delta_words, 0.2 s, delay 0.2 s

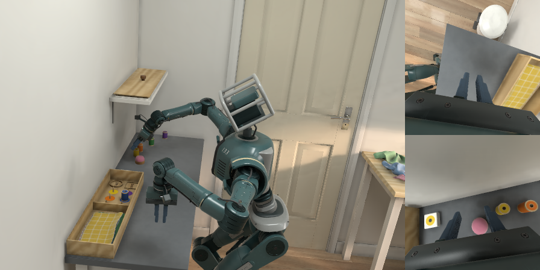R -292 870 1993, -57 82 3, 5 0 100, 53. L -83 838 1268, 0 100 -1, -100 0 -3, 17. Base. Camera 1752, 3 36 93, 100 -9 0

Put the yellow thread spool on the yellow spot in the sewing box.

R left 3 down 12 away 59 tipaway 0 L right 0
